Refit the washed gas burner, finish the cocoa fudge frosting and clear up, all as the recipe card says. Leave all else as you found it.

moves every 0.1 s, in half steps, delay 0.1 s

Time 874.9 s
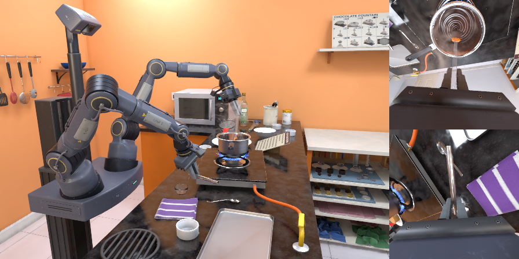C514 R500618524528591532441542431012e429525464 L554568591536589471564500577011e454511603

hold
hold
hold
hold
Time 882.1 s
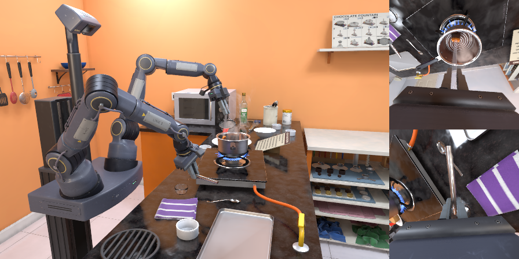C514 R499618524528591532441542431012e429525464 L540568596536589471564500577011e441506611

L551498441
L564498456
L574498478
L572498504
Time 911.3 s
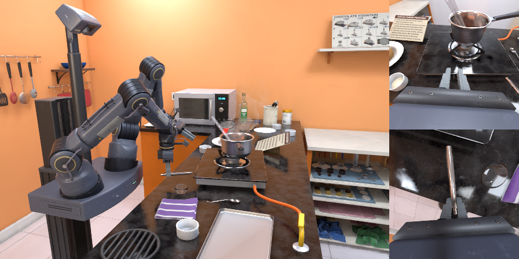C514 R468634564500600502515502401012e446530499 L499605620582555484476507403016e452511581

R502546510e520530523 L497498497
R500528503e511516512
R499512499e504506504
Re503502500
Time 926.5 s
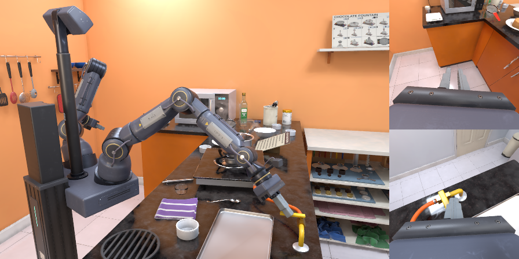C514 R574623455554570453436498423000e490539521 L355604688547554570580507441016e372511630

R496512499513494509500
R493524499513494509500
R495536506512496508500
R498530514
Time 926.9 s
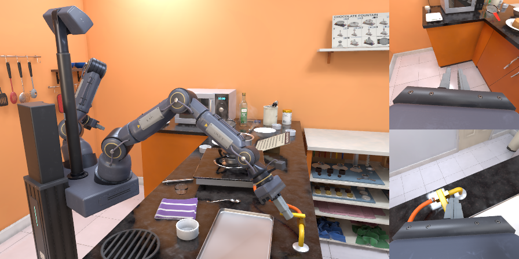C514 R574625454552575459438500421000e488539515 L355604688547554570580507441016e372511631

R500524521
R497526530
R496532537
R494538546
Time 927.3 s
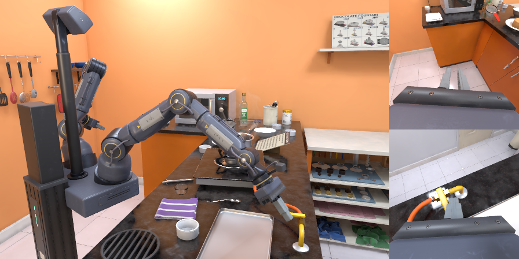C514 R574627454552575460438501422000e489540514 L355604688547554570580507440016e372511631

R493542553505498507500
R491544557
R490546556
hold
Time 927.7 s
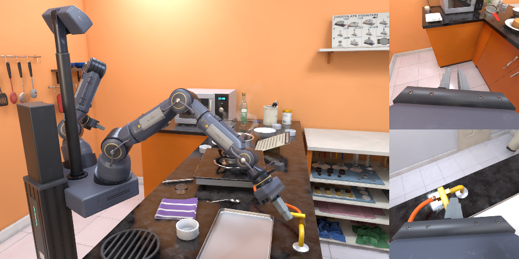C514 R574627455553574458437500422000e490540517 L356604688547554570580507440016e373511631

R500498506500500500500 B500500500
R500498506
hold
R504500514
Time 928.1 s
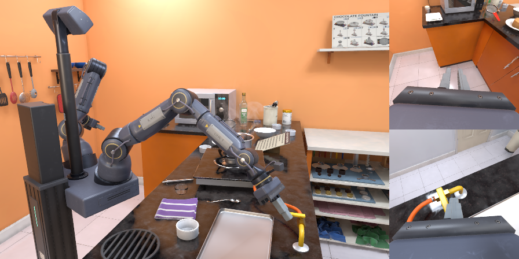C514 R574626455553573457437500423000e490540517 L355604688547554570580507440016e372511631

hold
R502496513503498500540
R500480506503498500540
R497460500500498500540
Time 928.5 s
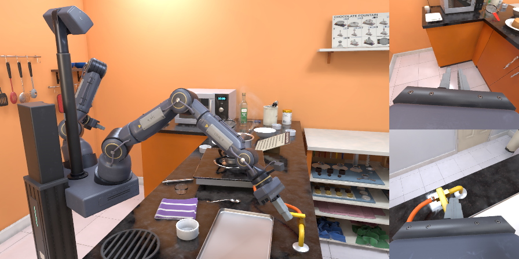C514 R574626454552574457437500422000e489539517 L356604688547554570580507440016e373511630

R492438512494492495540
R482436529487486494532
R466448537480482495500
R459468536476478494500
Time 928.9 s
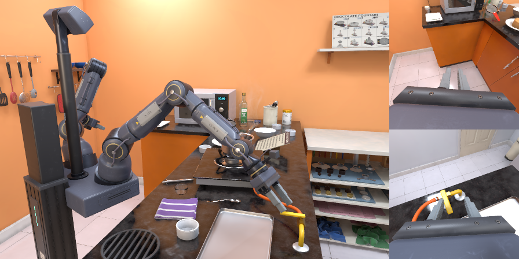C514 R571615457557569456442495418052e484532518 L356604689547554570580507440016e372511631

R457478539471476493500
R455480540471476493500
R456480546471476493500
R455478543471476493500
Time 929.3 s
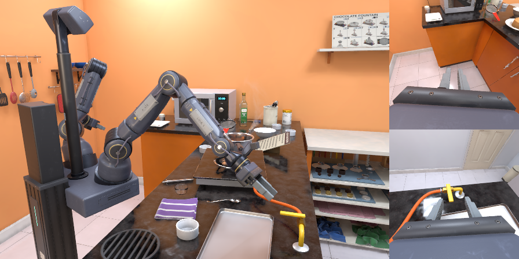C514 R562611465568557454457480412052e479524527 L356604688547554570580507440016e373511630

R454478545471474493500
R454480542471476493500
R455480543471476493500
R456480546471474493500
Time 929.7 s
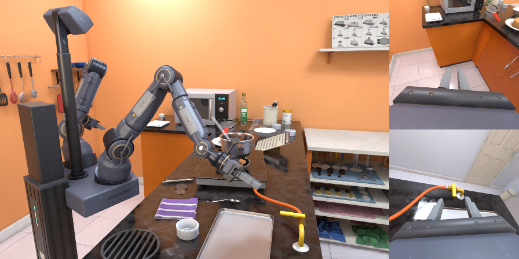C514 R552607475579544456472463412052e474519535 L356604688547554570580507440016e373511630

R457480545473476491500
R456480546471474493500
R463480547471476493500
R466480550471476493500
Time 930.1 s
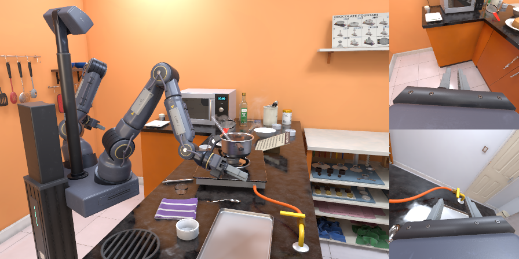C514 R543603485588531464486446417052e470517538 L356604688547554570580507440016e373511630

R471482552471476493500
R474480555471474493500
R480480558471474493500
R483482557473474491500
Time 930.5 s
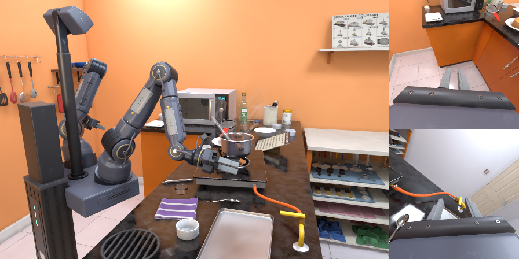C514 R538599497595520476497429429052e469516542 L356604688547554570580507440016e373511630

R489482563473474491500
R495482563471476493500
R498482565471476493500
R500482568471474493500
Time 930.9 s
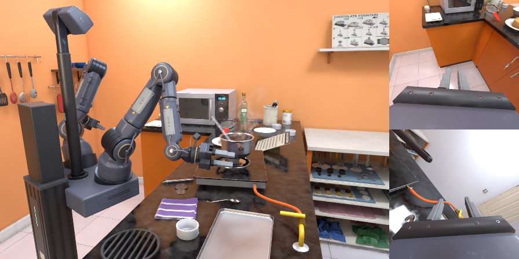C514 R536595511599512490505416446052e469517547 L356604688547554569580507440016e373511630

R502482569471474493500
R503482568471474493500e496508540
R503482568473476491500e495508541
R502484569473476491500e490504534
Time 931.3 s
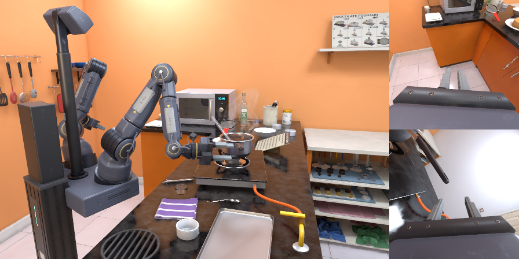C514 R537592525600506507508406466052e468518554 L356604688547554570580507440016e373511630

R502484569471474493500e485502532
R502484566471474493500
R500484568471474493500
R500484568471476493500
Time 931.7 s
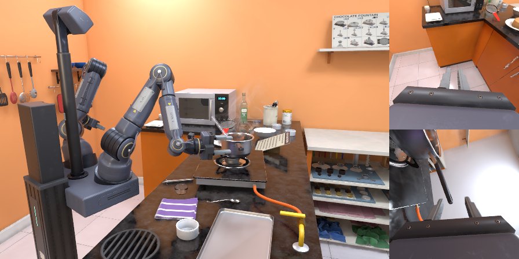C514 R538588541597505525508401489052e465518561 L356604688547554570580507440016e372511631

R500484568473476491500
R499486564474476493500
R500490548480482495500
R500492530487488496500
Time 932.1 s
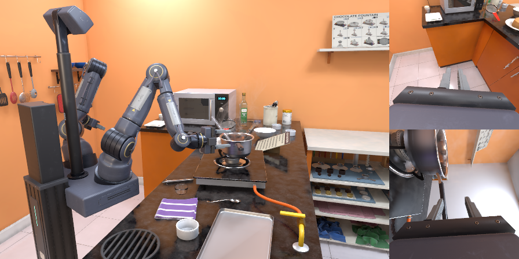C514 R538586555591506540503401510052e460518568 L356604689547554569580507440016e372511630

R499496513
hold
R499498499500500500500
hold
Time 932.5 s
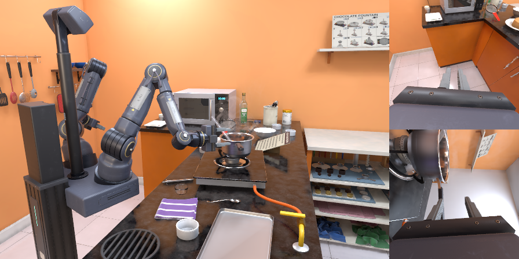C514 R538585558590507543501401514052e458518570 L356604688547554569580507440016e372511631

hold
hold
hold
R500500497
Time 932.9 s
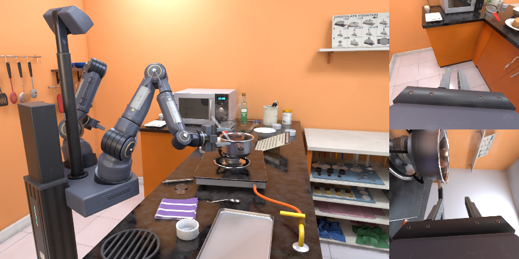C514 R538585558590507543501401514052e458518570 L356604688547554569580507440016e372511631

hold
hold
R500500497
R506510500
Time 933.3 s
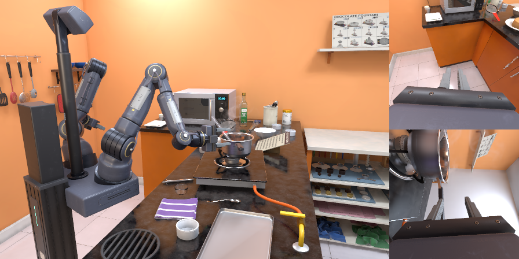C514 R538585557590507543501401514052e458518570 L356604688547554569580507440016e372511631

R513524504
R523540507
R530552511499502499500
R535542512
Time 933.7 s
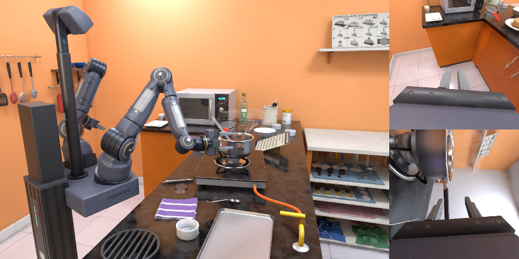C514 R542591559590507543501401514052e464523572 L356604688547554569580507440016e372511631

R533526514
R532510513
R530504514
R526500513
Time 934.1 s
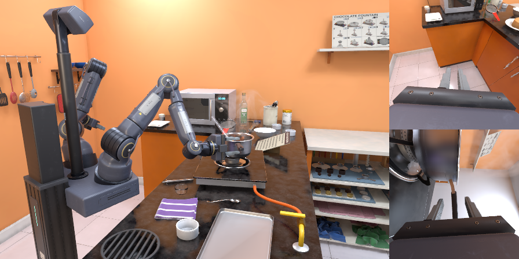C514 R550597562590507542501401514052e470530575 L356604688547554569580507440016e372511631

R522500512e501508511
R513500506e500506508
Re499502504
hold
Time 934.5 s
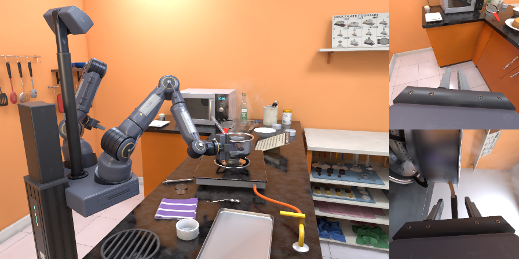C514 R554597564590507542501401515052e470532576 L356604689547554569580507440016e372511631

hold
hold
R499498499500500500460
R499498499500500500460
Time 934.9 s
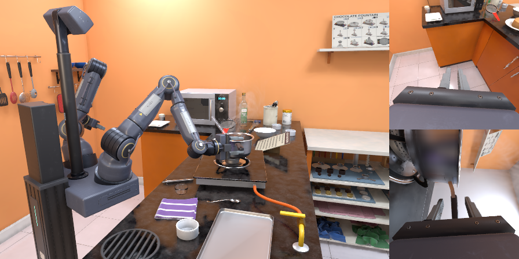C514 R554597564590507542501401515052e470532576 L356604688547554569580507440016e373511630

R499498499500500500460
hold
R499498499500500500462
hold
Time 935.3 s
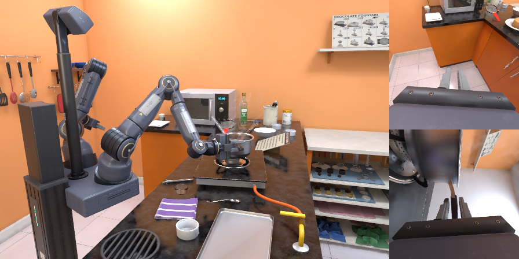C514 R554597564590507542501401515017e470531576 L356604688547554569580507440016e373511630

hold
hold
hold
hold
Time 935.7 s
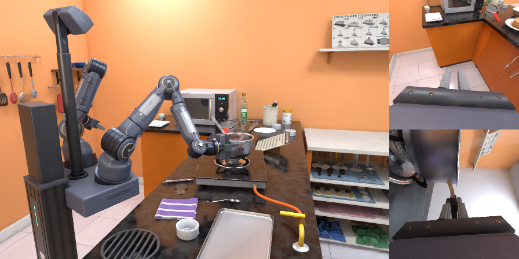C514 R554597564590506542501401513014e470531576 L356604688547554569580507440016e373511630

R497492500
R499476501
R497456497
R494436489503504500500
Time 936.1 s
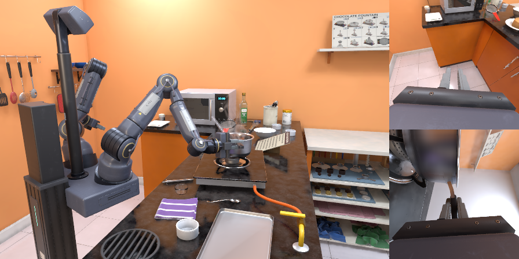C514 R554595564590509542502402517014e468530576 L356604689547554569580507440016e373511630

R490430472508512500500
R485440454510522498500e455460484
R481452437508530497500
R479464427506534497500
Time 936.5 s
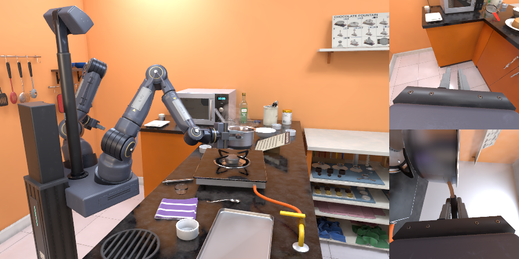C514 R552583557595509531504402517014e458520572 L356604688547554570580507440016e372511630

R476468419506536497500
R475470421506536497500
R473468419506538497500
R472470423506538497500
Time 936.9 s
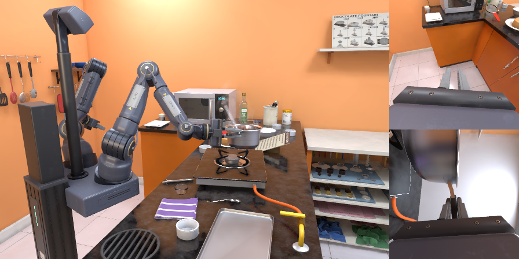C514 R547577540600509504508402516014e449516574 L356604688547554570580507440016e372511631

R471472422507538495500
R469474424506536497500
R465474422504538496500
R461476427504536496500
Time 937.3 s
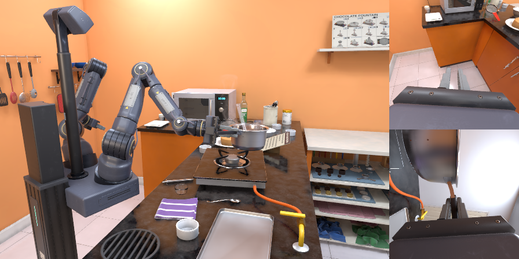C514 R541572524597509476513402513014e442517579 L356604688547554570580507440016e372511631

R455478427504536496500
R454480429505536494500
R450482430504538493500
R447484430503538494500
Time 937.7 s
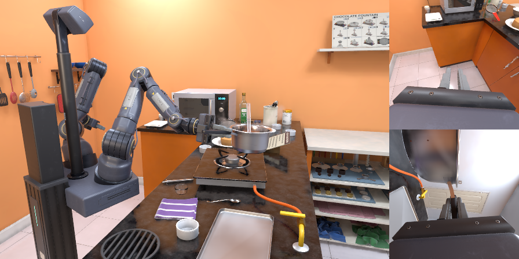C514 R532569508586509450515402508014e439522588 L356604688547554570580507440016e372511631

R444486433501536496500
R442488436503536494500
R436492437501538493500
R436494442501538493500
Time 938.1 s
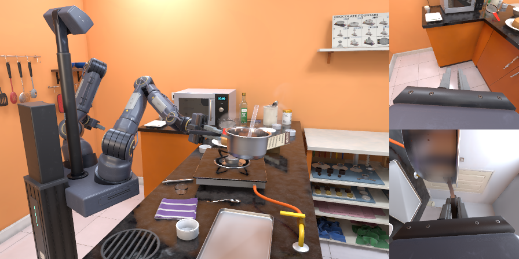C514 R520567494568509428517402504014e441533598 L356604688547554569580507440016e372511631

R432500444501538496500
R432502447501538493500
R431508451501536493500
R431510457500536494500
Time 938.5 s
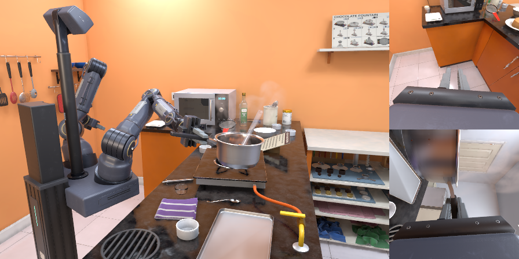C514 R506568483544508411517402499014e448549605 L356604688547554569580507440016e372511631

R426514460498536496500
R423518463498538493500
R422524467498538493500
R425526473498536493500e543606491
